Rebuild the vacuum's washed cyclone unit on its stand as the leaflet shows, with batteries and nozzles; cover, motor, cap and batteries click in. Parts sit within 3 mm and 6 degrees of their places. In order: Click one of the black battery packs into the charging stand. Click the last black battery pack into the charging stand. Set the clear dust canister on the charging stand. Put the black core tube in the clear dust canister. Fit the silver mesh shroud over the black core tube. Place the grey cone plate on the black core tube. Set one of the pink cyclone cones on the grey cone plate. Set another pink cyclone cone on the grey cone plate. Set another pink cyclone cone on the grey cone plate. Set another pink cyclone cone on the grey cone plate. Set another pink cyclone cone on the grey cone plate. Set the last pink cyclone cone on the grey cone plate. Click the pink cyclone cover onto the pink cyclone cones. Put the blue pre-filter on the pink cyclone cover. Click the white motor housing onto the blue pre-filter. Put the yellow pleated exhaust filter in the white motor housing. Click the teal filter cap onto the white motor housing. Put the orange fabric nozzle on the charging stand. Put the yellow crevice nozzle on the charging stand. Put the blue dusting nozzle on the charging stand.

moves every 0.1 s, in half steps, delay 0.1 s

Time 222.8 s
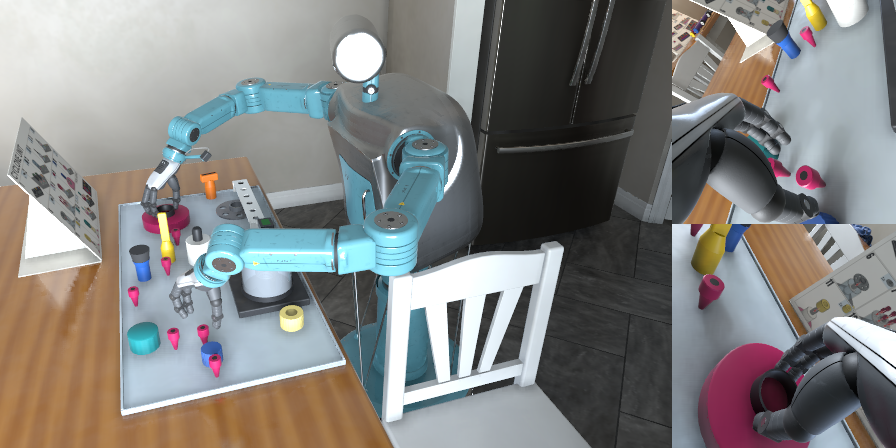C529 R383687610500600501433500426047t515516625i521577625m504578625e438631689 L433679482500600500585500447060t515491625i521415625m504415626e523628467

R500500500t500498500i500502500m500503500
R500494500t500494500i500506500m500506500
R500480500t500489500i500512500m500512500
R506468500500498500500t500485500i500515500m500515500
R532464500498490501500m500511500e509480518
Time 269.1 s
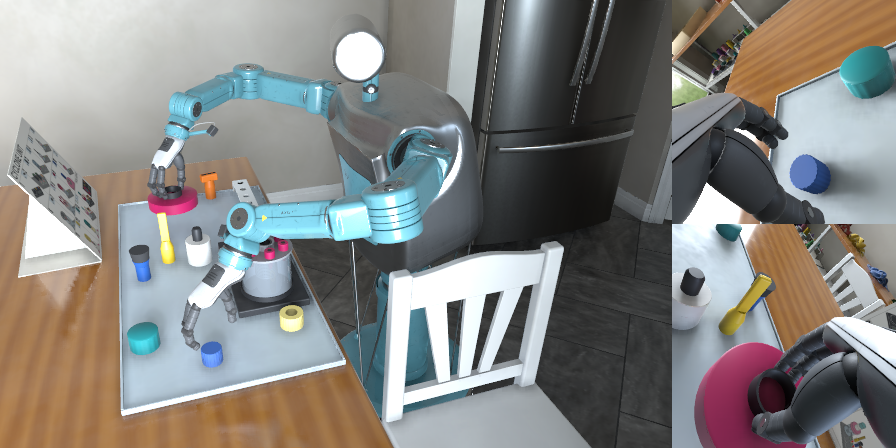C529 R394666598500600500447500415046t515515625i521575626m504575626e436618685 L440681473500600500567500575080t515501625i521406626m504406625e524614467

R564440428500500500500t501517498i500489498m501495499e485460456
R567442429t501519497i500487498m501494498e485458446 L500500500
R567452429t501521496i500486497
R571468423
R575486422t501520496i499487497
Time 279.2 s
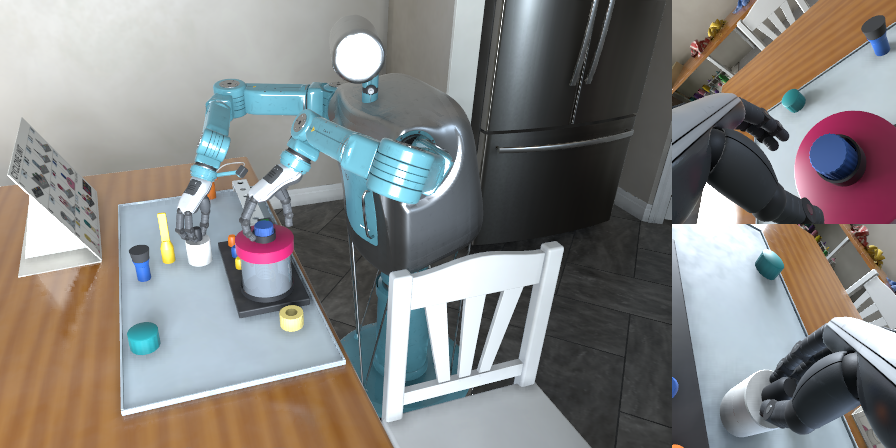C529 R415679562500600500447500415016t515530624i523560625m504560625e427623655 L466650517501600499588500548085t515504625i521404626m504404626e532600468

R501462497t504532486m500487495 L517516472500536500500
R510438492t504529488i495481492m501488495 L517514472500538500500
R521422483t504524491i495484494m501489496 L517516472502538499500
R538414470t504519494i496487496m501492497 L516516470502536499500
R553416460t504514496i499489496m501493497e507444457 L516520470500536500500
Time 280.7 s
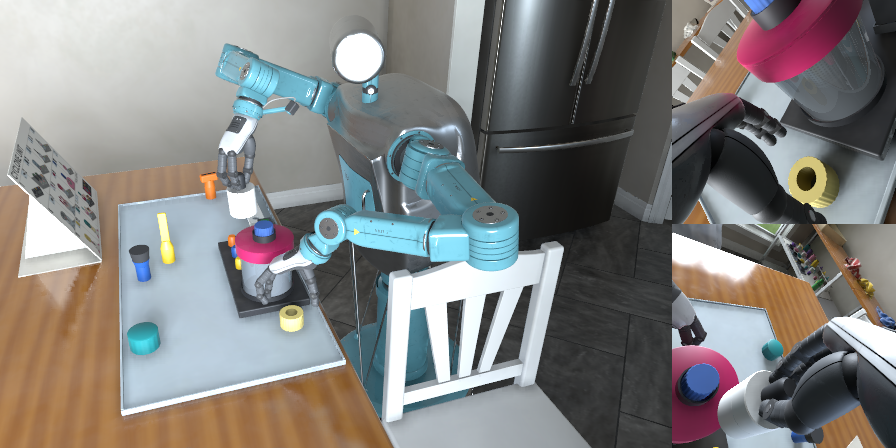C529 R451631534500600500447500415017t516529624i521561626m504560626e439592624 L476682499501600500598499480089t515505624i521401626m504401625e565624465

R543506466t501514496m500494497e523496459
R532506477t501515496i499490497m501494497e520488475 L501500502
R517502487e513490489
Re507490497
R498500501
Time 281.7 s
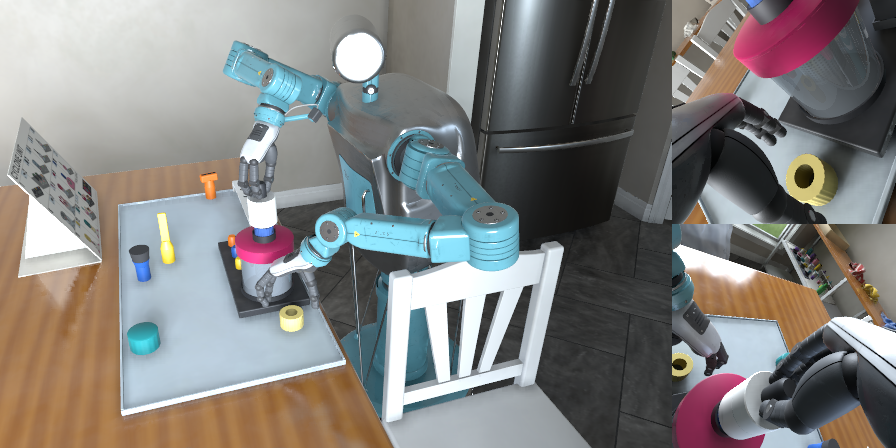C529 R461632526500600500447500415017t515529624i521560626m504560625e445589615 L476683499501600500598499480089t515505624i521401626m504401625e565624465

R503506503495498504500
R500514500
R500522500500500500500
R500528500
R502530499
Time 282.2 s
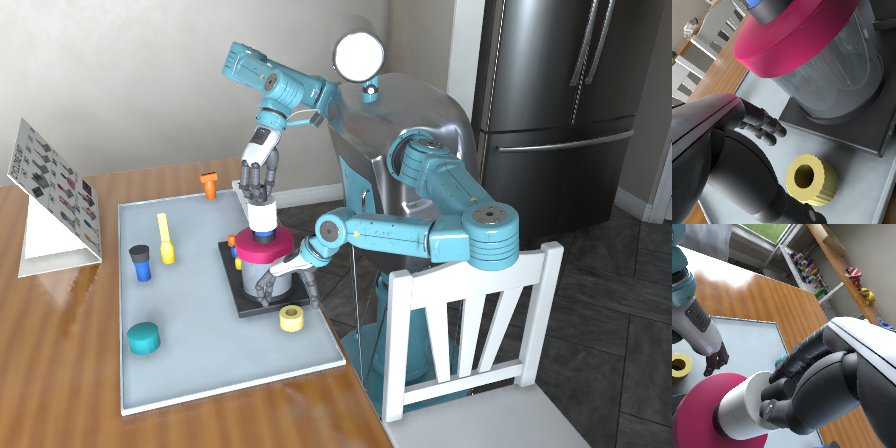C529 R461636527498600498448497415017t515528624i521560626m504560625e444591616 L476683499501600500598499480089t515505624i521401626m504401625e565624465

R502528499
R500518500
hold
R500500500
hold
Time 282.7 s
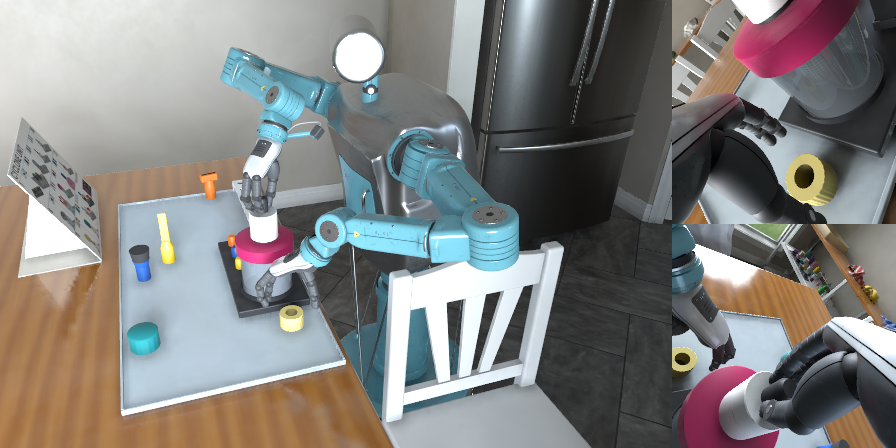C529 R461641527498600498448497415017t515528624i521560626m504560625e443593615 L476683499501600500598499480089t515505624i521401626m504401625e565624465

hold
R500510500
R501520502
R501526502
R500534500t500515496
Rt502520494i499488495m500494497
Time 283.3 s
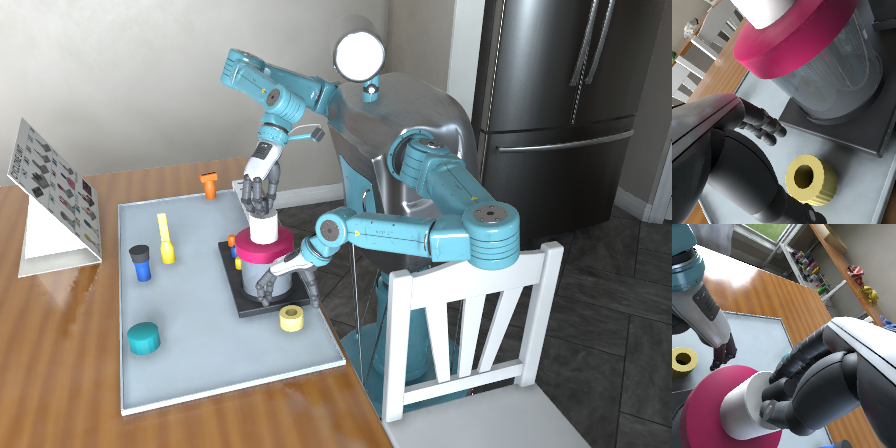C529 R462643527498600497448496415016t515529624i521560625m504560625e442594615 L477683499500600500598499480089t515505624i521401626m504401625e565624465

R500530500t503523493i499485494m500492497
R500516500t503525491i499484493m501491496
R500504500t503527491i499483493m501490497
R500498500
R501494502t503526491
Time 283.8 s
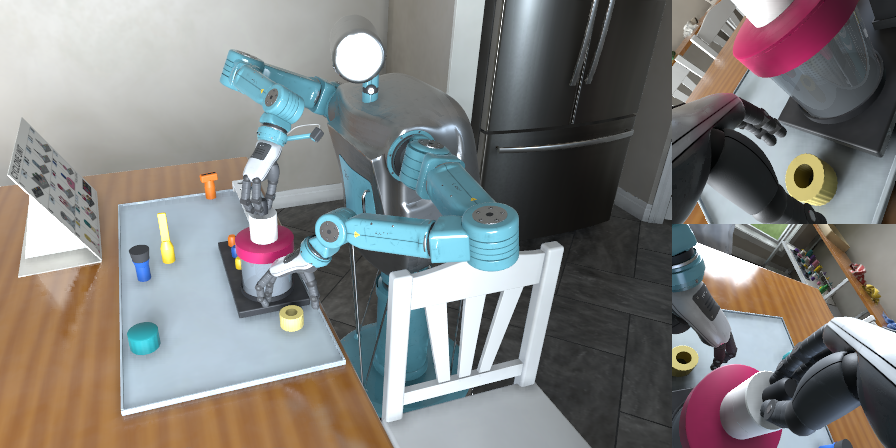C529 R461642527498600498448497415016t515529624i520559625m504560625e442594615 L476683499501600500598499480089t515505624i521401626m504401625e565624465

R501494502t503523492i500485494m501492496
Rt502519494i500488496m501493497
Rt502516495i500490496m501494497
Rt501514496i500491497m500495498
R500498500t500510498i500494498m500496499 L500504500t500496501i500501500m500502500
Rt500503499i500498499m500498499 L500518500t500490501i500507500m500508500
R500500500t500500499i499500500m501500500 L500534500t500487500i500510499m500512500
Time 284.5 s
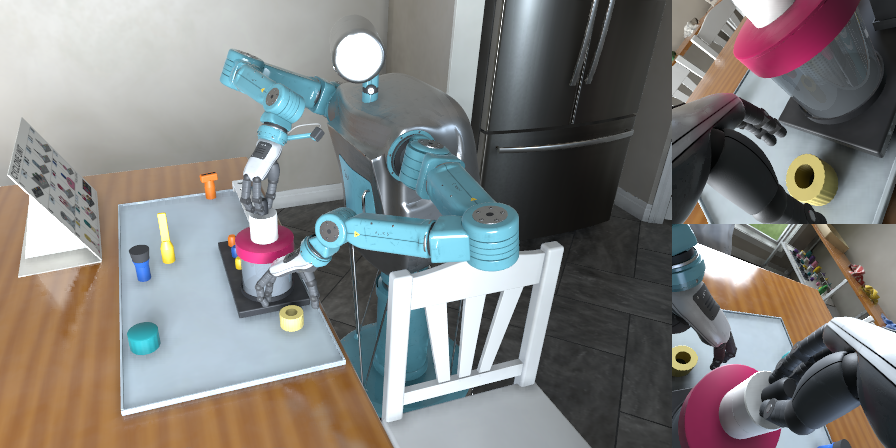C529 R461642527498600498448497415017t515529624i522560625m504560626e442594615 L476683499501600500598499480088t515505624i521402626m504401625e565624465

R500502500t500499500i499501500m500501500 L501536502i500510500m500512500
Rt500499500i499502500m500502500 L501530502t500491500i500510500m500512500
Rt500498500i500502500m500503500 L500520500t500489500i500512500m500512500
R500496500t500495500i500507500m500508500 L499512498i500511500m500505500
R500482500t500490500i500512500m500513499e505488502 Lt500497500i500504500m500505500
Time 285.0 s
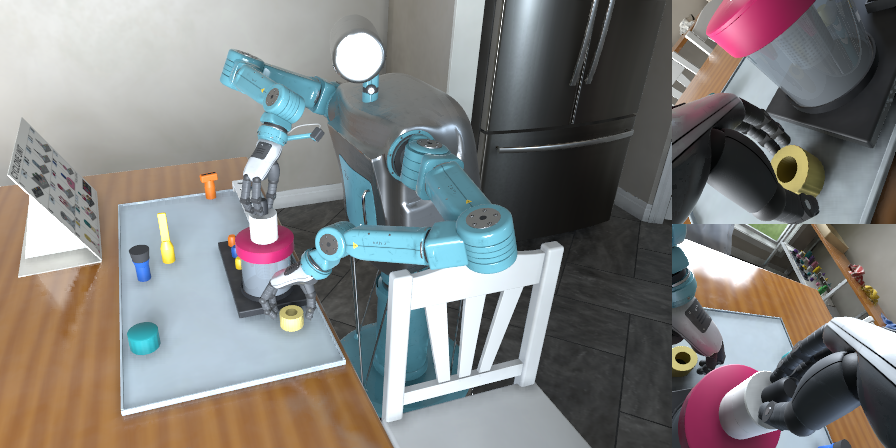C529 R461642527498600498448497415021t515526624i521563626m504563626e442594615 L476691499501600500598499480055t515489625i521417626m504419626e564625464

R499466503t500486500i500516500m500516499e507478508 Lt500498500i500503500
R494452513500498500500t500485500i500516500m500516500 Lt500494499i500506499m500504499
R486446531500496500500t500491500 L500498500t501477495i500517497m500508498
R474470559500492500500 L500484500t503464489i500524493m501513496
R464502585500486500500 L501464502t502472493i500519496m501510498
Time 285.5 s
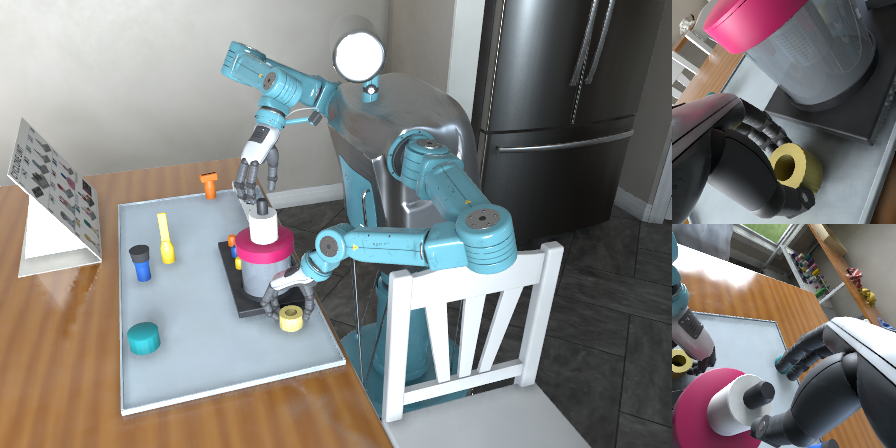C529 R459632531498600497450497414059t515510624i521583626m504584626e441589623 L476691499501600500598499480042t515482624i521425625m504424625e564625464

R458524596501482497500e455526605 L498440505t502479495i499516496m500509498
R456532596501480497500 L495420508t502485497i499511498m500507499
R458534596502478499500 L492404514t502489498i499508499m500505499
R458534596502476499500 L489396517t501492499i499506499m500504499
R458532596502476499500e491532561 L487394522t501494499i499505499m500503499e475466497
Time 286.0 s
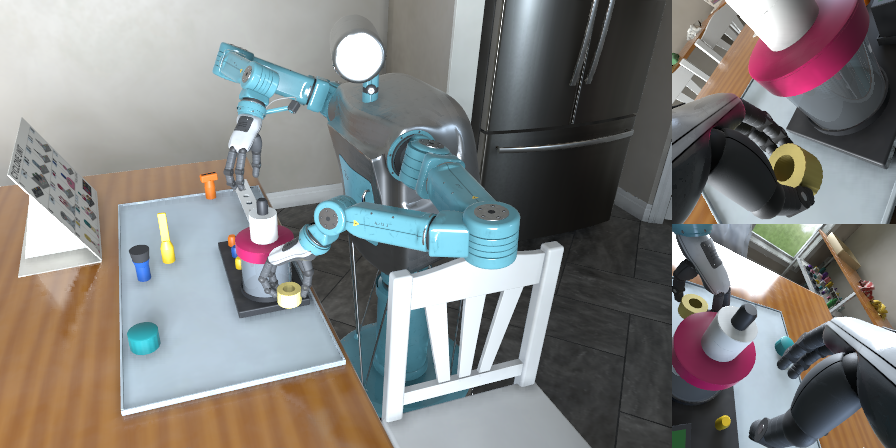C529 R449638554499600497464497407060t515509624i521584626m504584626e432597646 L476674501500600500598500480042t515483624i521426625m504425625e565623464

R459532595502474499500 L486394525t500495500i500504500m500502500e466456496
R458534598502472499500 L485390527500500500500t500496500i500503500
R457534600502472499500 L484392532t500496500i500502500
R458534596502472499500 L483398534t500497500m500501500
R459532593502472499500 L478402536
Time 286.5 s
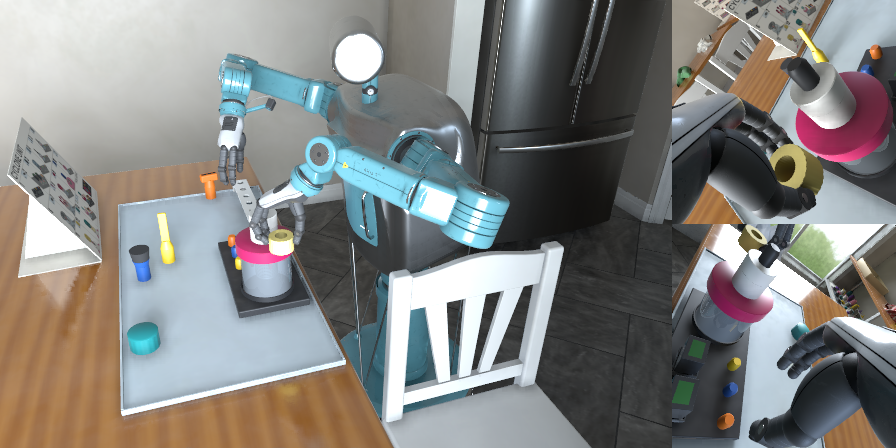C529 R438646579499600498487498401060t515509624i521584626m504584626e433610675 L472646507500600500598500480044t516484625i521425626m504425626e556612464

R457532594502472499500 L473420547t500497500i500502500
R458532596502470499500e539530568 L470444556
R458534596503470501500e539522558 L469476559t500497500
R458534596503472501500e538516550 L470498556
R459534595503474501500 L475508546t500498500
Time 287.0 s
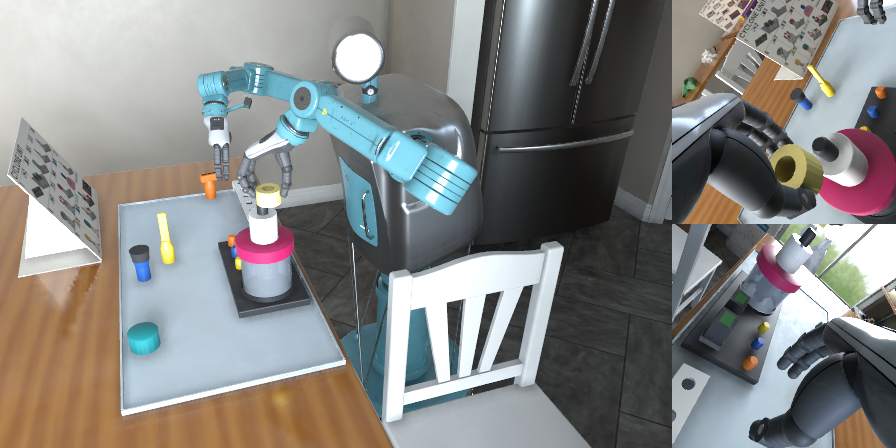C529 R426656607500600498516498401060t515509624i521584626m504584626e444621698 L464628522501600500598499480045t516485625i521425626m504425626e538596469

R459534593503474501500 L481508533
R457532594502476499500 L490504519
R457532594502478499500
R461530592503480501500
R462530585503482501500
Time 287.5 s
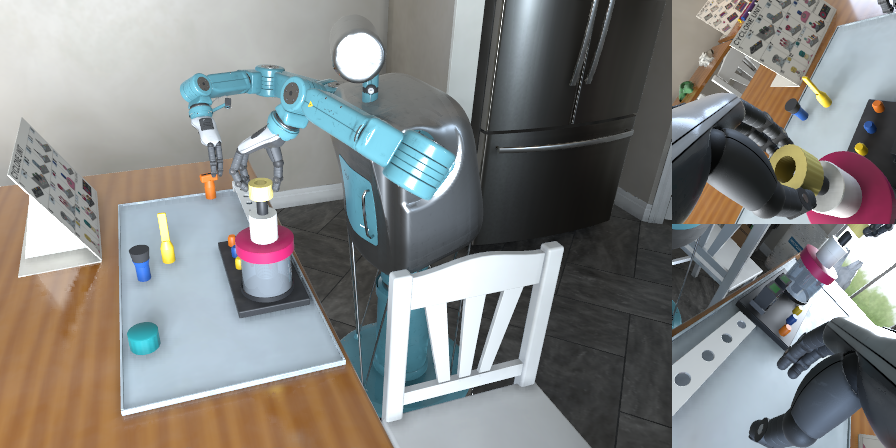C529 R415665632501600499537499407060t515509624i521584626m504584626e451625705 L461629528500600500598500480045t515485625i521425626m504425626e534594470

R467526575503486501500
R472522562503488501500
R479516547503492501500
R482512532
R490506519501498502500
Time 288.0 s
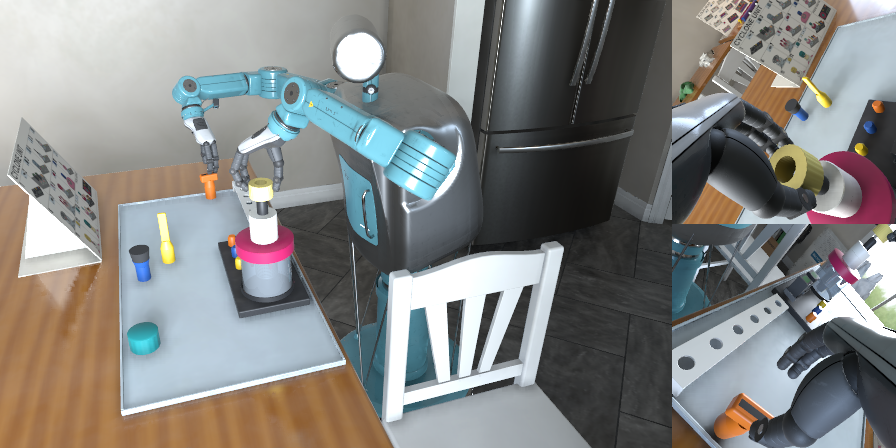C529 R407670649500600500546500411060t515509624i521584626m504584626e452626706 L461629528500600500598500480045t515485625i521425626m504425626e534594470

hold
hold
hold
L500502500
L500506500
L500512500
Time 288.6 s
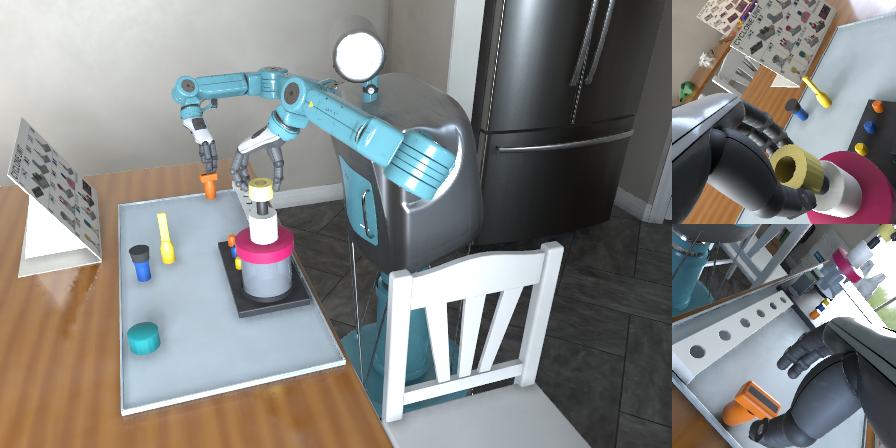C529 R406671651500600500547500412060t515509624i521584626m504584626e452626706 L461629528500600500598500480045t515485625i521425626m504425626e534594470

L500520500
L500536500
L500546500
L500536500
L500520500e502502499
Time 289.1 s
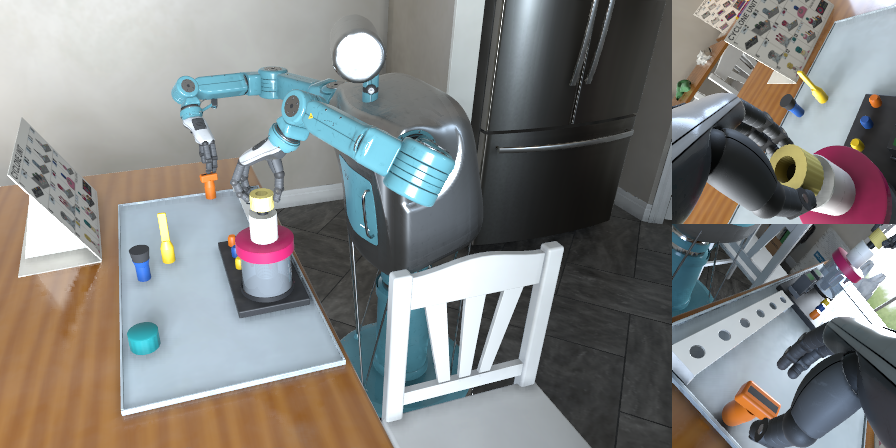C529 R406671651500600500547500412060t515509624i521584626m504584626e452626706 L461638528500600500598500480045t515485625i521425626m504425626e533598469

L500508500
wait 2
Lt500499500i500501500
L500500500t499500500i500501500m500501500
Lt500501500i500499500m500499500
L500496500t500502500i500498500m500498500
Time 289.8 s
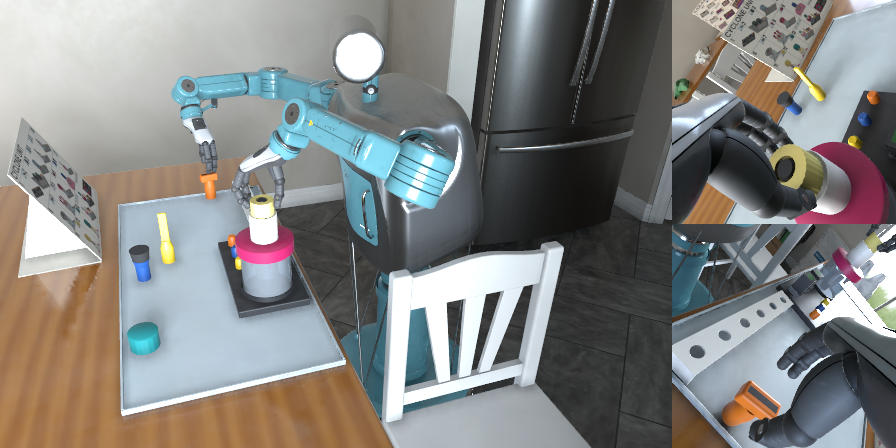C529 R406671651500600500547500412060t515509624i521584626m504584626e452626706 L461639528500600500598500480045t515486625i521425626m504425626e534597469

L500484500t500503500i500497500m500497500
L497472497t500503500i500496500m500496500
L482462486t500508500i500490500m500491500
L463460471t500512500i500486500m500487500
L440476456499496498500t500516499i500483499m500483499
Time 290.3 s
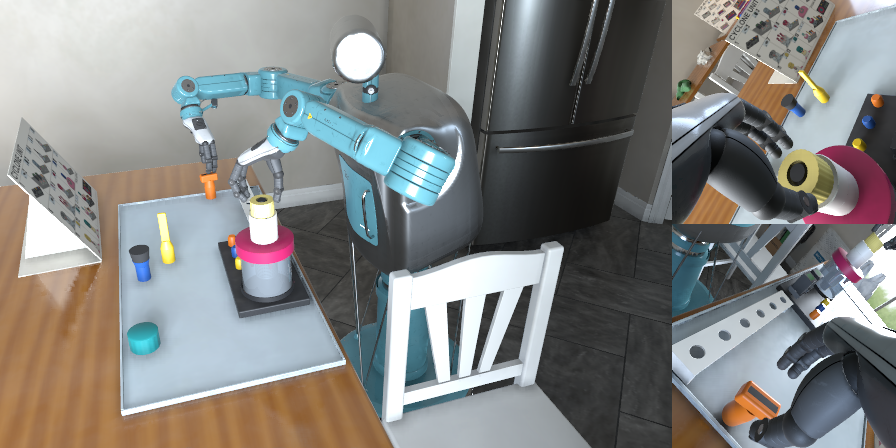C529 R406671651499600500547500412060t515509624i521584626m504584626e452626706 L458633526500600500598500480058t515491625i521418626m504418626e533596470

L427500444499494498500t500517498i500483499m500482499e474500506
L424530441500494500500i500489500m500486500
L430552446501494502500t500507499i500493499
L436568450499494503500i500497500
L438572451499492503500
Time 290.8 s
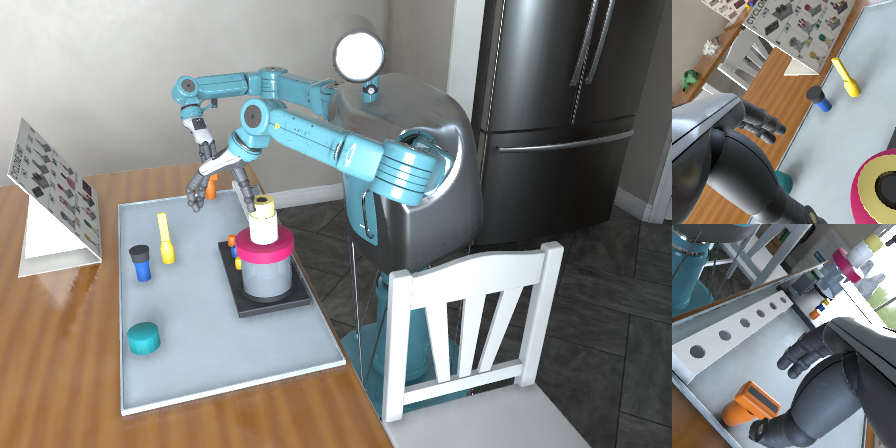C529 R406671651499600500547500412060t515509624i521584626m504584626e452626706 L442636513502600501599499484096t515510623i521398625m504397626e526598470

L439572453499492503500
L439572453499494503500e464524507
L439572453500494500500e463524510
L439572453500494500500
R500502500 L437574453499494503500
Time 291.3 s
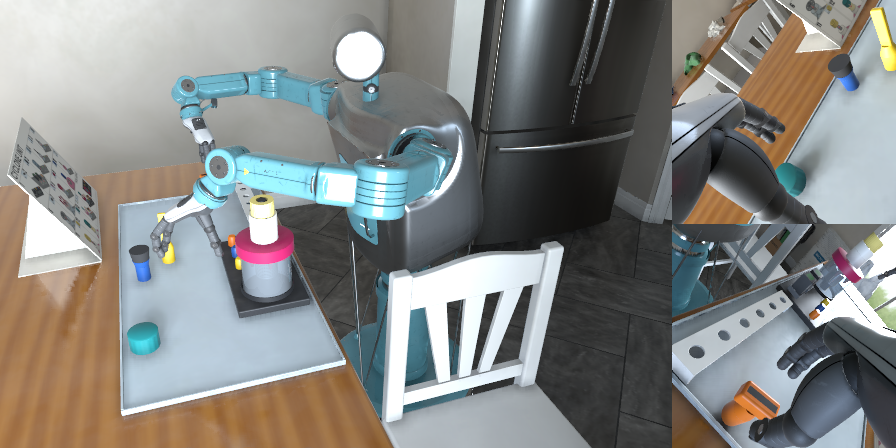C529 R406671651499600500547500412060t515509624i521584626m504584626e452626706 L424657499502600500600499490096t515511623i522396625m504396626e514608472

L437572453499494503500
L442568456499494503500
L446564459499494503500
L452554465
L461546470
